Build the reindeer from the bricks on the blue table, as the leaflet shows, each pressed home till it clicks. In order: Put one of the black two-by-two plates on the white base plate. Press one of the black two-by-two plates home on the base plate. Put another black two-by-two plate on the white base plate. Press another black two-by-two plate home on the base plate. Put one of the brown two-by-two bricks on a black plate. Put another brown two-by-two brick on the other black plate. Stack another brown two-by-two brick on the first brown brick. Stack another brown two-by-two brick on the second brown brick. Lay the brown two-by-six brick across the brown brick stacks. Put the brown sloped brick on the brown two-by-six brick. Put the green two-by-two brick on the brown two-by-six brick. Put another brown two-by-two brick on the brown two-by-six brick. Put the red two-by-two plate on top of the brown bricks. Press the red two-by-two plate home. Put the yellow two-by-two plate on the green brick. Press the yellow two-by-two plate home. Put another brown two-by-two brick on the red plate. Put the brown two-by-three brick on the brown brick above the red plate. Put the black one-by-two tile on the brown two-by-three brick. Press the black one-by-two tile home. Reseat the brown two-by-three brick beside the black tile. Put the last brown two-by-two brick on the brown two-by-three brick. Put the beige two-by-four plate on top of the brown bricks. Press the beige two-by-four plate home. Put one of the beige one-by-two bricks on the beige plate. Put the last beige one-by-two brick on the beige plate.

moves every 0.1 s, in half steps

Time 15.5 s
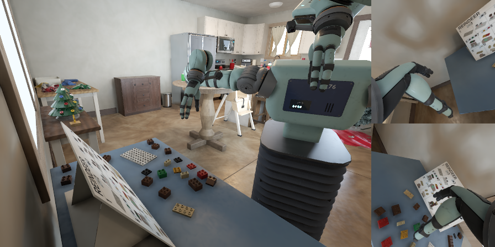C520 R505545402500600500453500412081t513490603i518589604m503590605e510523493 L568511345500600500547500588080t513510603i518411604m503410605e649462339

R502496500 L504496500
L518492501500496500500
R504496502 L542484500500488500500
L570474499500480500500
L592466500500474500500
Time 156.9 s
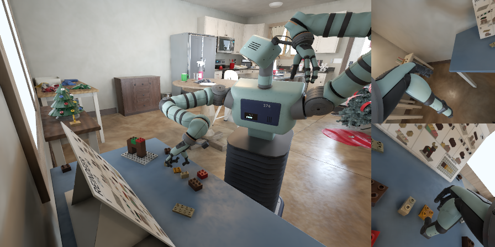C520 R491608409500600500403500476026t513513591i513566592m505536562e476558479 L598515404500600500502500600080t513510603i518411604m503410605e660483388

hold
hold
R500498502
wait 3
R498500506
R496506510
R498516508
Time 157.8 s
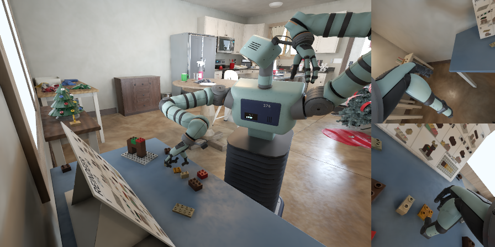C520 R490609410500600500403500476026t513513591i513566592m505536562e476558480 L598515403500600500502500600080t513510603i518411604m503410605e660483388

R500524504
R502524502
R502518502
R502510502
R502504500
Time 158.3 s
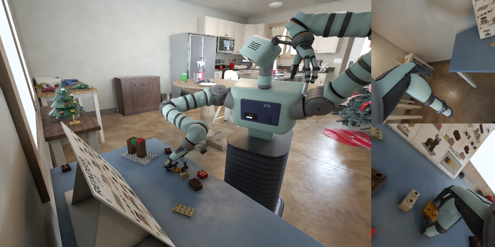C520 R490614410499600500403500476026t513513591i513566591m505536562e476562481 L598515404500600500502500600080t513510603i518411604m503410605e660483388

hold
Rt500499500
Rt501505500i500495500
hold
Rt501504500
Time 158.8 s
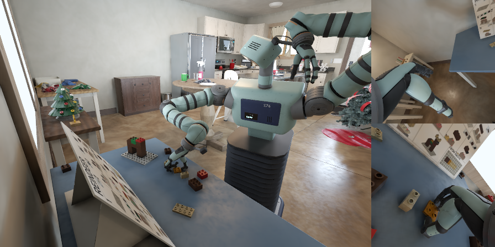C520 R490614410499600500403499476023t513515590i513564591m505536562e476562480 L598515404500600500502500600080t513510603i518411604m503410605e660484388

Ri501495500
Rt501502500
Rt500500501i500496501
Rt500497501i500496501
R502502502t500499501i500501501
Rt501505499i501496499m500500499
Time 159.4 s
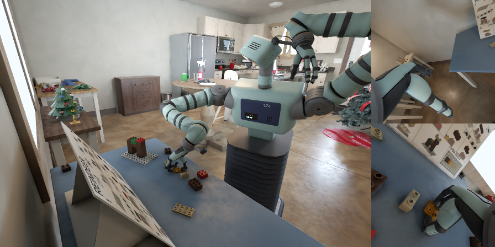C520 R490614410500600500403500476019t513516590i514559591m505536562e476562480 L598515404500600500502500600080t513510603i518411604m503410605e660484388

Rt501511497i501492497m500500497
Rt501514496i502488495
Rt501513497m500500497
Rt501514496i502487495m500500497
hold
Rm500500497
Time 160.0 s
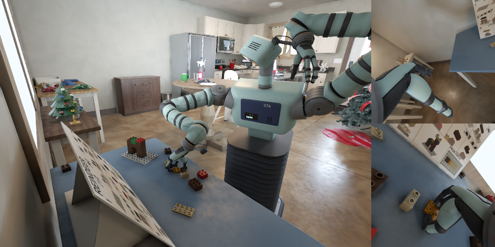C520 R490614410500600500403500476016t513519590i514558591m505537557e476562480 L598515404500600500502500600080t513510603i518411604m503410605e660484388

hold
hold
R498480504500498500500m500500498
R492456508500496500500
R471436521500486500500
R451430534500474500500m500501499
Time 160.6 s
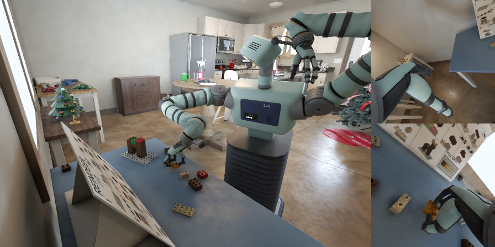C520 R487607412500600500404500471016t514519591i514558591m505537554e474557485 L597515403500600500502500600080t513510603i518411604m503410605e660484388

R436434543500470500500
R428442549500468500500
R424450549500468500500
R422452549500468500500
R424452549500468500500
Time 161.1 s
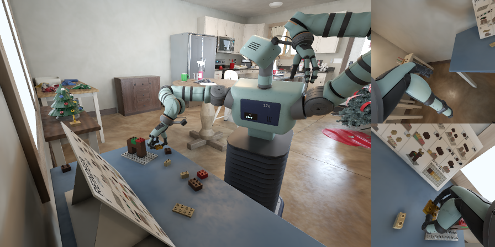C520 R467592424500600500417500444017t514519591i514558591m505538553e473545512 L597515404500600500502500600080t513510603i518411604m503410605e660484388

R424452551500468502500
R424456551500468502500
R422460551500468500500
R422478549500470500500
R428500547500472502500
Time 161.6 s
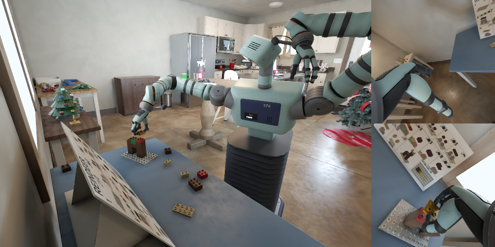C520 R445582438500600500437500422017t514519591i514558591m505538553e479532528 L597515404500600500502500600080t513510603i518411604m503410605e660484388

R453524532500476502500
R479538515500484502500
R496528504500490500500
R502508502500496500500
hold
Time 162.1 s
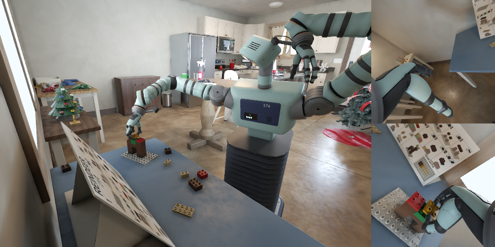C520 R438589442500600499448499415017t514519591i514558591m505538553e480533530 L597515404500600500502500600080t513510603i518411604m503410605e660484388

hold
R504496500
hold
R504498500500500498500
R504504500500500496500
R504506500500500496500
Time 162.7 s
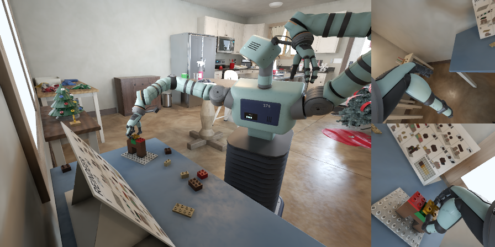C520 R438590442501600499448500415017t514519591i514558591m505538553e479533529 L597515404500600500502500600080t513510603i518411604m503410605e660484388

R504502500
R504500500
R504502500
R504502500
R502502500
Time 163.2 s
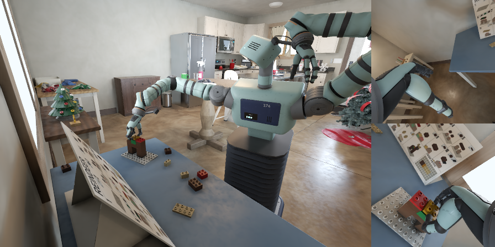C520 R439591442502600499448501415017t514519591i514559591m505538553e479534529 L597515404500600500502500600080t513510603i518411604m503410605e660484388

hold
hold
hold
R502496500
R502490500
R502488500
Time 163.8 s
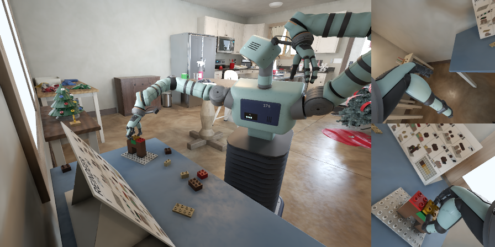C520 R439590442502600499448501415017t514519591i514558591m505538553e479534529 L597515403500600500502500600080t513510603i518411604m503410605e660484388

hold
hold
hold
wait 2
R502498502500498500500
R504500502
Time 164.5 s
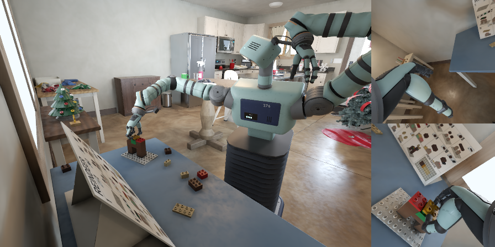C520 R439590442502600499448501414017t514519591i514558591m505538553e479533529 L597515404500600500502500600080t513510603i518411604m503410605e660484388

R504502502
R504504500498500500500
R502502500
R502502500500500500500
hold
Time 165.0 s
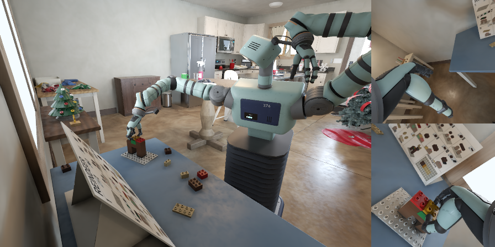C520 R439591442503600499449500414017t514519591i514558591m505538553e479534529 L598515404500600500502500600080t513510603i518411604m503410605e660484388

hold
Rt500510496i502490496
Rt500504499i501496499
Rt500499500i500501500
Rt500498500
Rt500497500i500502500
Rt499497500i499502500
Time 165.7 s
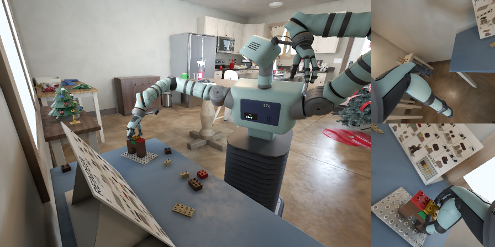C520 R439592442503600499449500414019t514517591i514560591m505538553e479534529 L597515404500600500502500600080t513510603i518411604m503410605e660484388

Rt499497500i499503500
Rm500499502
R502494502i500502500m500500505
R502486502t501500500m500499506
R504480500t501503500i500499501m500500507
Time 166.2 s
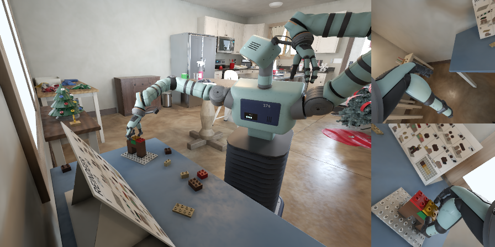C520 R439590442503600499449500414023t513514591i514563591m505537559e479534529 L597515404500600500502500600080t513510603i518411604m503410605e660484388

R502480500502500504500i500497500
R500484500502502506500t500502500i500499500
R502490498502502504500t500503499i500496499
Rt500507498i501493498m500500497
Rt501500500i500501500m500499500
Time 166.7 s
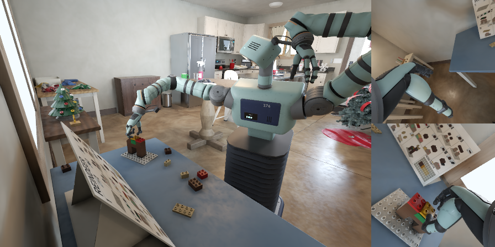C520 R439588442500600500448500415014t514520589i514557590m505537561e479533529 L597515404500600500502500600080t513510603i518411604m503410605e660484388

R502496502t500500501i500499501m500500501
Rt500502501i500497501
Rt500504500
Rt501504500i501495500
Rt501504500
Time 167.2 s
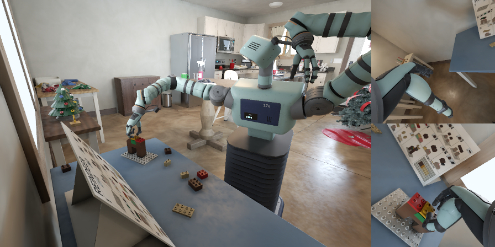C520 R439588442500600500448500415010t514523591i515554591m505537562e479533529 L597515404500600500502500600080t513510603i518411604m503410605e660484388

Ri500497500
hold
Rt499500500i500499500
Rt500502499i501496499m500500499
Rt500501500i500500501m499500500
Rt500501499i500498499m499500500
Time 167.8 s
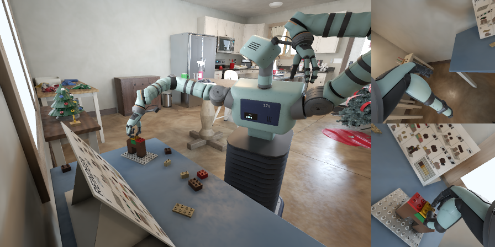C520 R439588442500600500448500415005t514526590i515550591m505537562e479533529 L597515404500600500502500600080t513510603i518411604m503410605e660484388

R504500500t500501500i499502500m500500501
R504506500
R502514502
R502522502
R500524500t500499501i500502502
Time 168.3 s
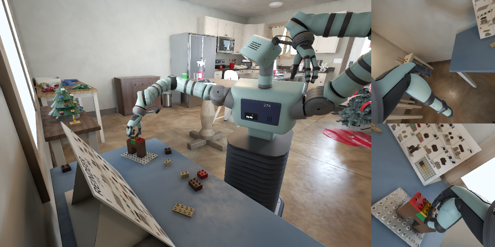C520 R439590442500600500448499415004t514528589i515551589m505537563e479534529 L598515404500600500502500600080t513510603i518411604m503410605e660483388

R502526500
Rt501502501i500499502m500500499
R502522500t501505499i500496500m500500497
R502508500t501509498i501493499
R502492502
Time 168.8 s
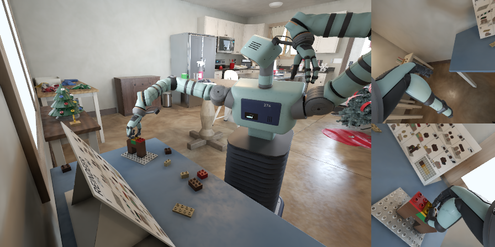C520 R439590442500600500448500415000t515532587i516548588m505537560e479534529 L598515403500600500502500600080t513510603i518411604m503410605e660484388

R502472502t500501500i500499501
R504456502t500492503i499507503m500500501
R506464504t499488505i498510504m500500502
Rt499490504i498509503
Rt499494501i499505501
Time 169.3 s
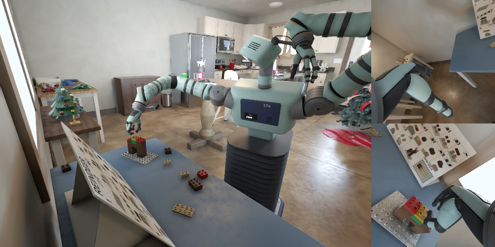C520 R439584442500600500448500415008t515525591i515554591m505537561e480532530 L598514404500600500502500600080t513510603i518411604m503410605e660484388

Rm500500501
hold
hold
hold
R504496500
